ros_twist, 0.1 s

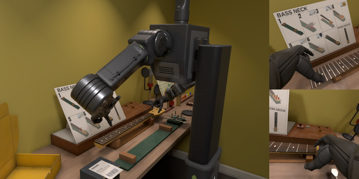R 315 -286 58, 18 46 -87, 94 -34 1, 41, tips 13 3 105, 13 76 106, 6 37 63, -9 34 55, -18 33 50. L 349 172 105, 2 -46 -89, -100 -6 0, 51, tips 13 3 104, 12 -83 105, 5 -37 63, -9 -33 56, -18 -32 50. Base. Camera -350 892 525, 56 -79 -24, -81 -59 3

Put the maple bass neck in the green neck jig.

right_twist: {linear: {x: 0.073, y: 0.063, z: -0.011}, angular: {x: -0.08, y: 0.06, z: 0.70}}
right_gripper: {position: 0.041}
right_thumb: {thumb_x: 0.000, thumb_y: 0.000, thumb_z: 0.000}
right_index: {index_x: 0.000, index_y: 0.000, index_z: 0.000}
right_middle: {middle_x: 0.000, middle_y: 0.000, middle_z: 0.000}
right_ring: {ring_x: 0.000, ring_y: 0.000, ring_z: 0.000}
right_little: {little_x: 0.000, little_y: 0.000, little_z: 0.000}
left_twist: {linear: {x: -0.003, y: -0.044, z: -0.094}, angular: {x: 0.00, y: 0.00, z: 0.00}}
left_gripper: {position: 0.050}
left_thumb: {thumb_x: 0.000, thumb_y: 0.000, thumb_z: 0.000}
left_index: {index_x: 0.000, index_y: 0.000, index_z: 0.000}
left_middle: {middle_x: 0.000, middle_y: 0.000, middle_z: 0.000}
left_ring: {ring_x: 0.000, ring_y: 0.000, ring_z: 0.000}
left_little: {little_x: 0.000, little_y: 0.000, little_z: 0.000}
cmd_vel: {linear: {x: 0.000, y: 0.000}, angular: {z: 0.00}}
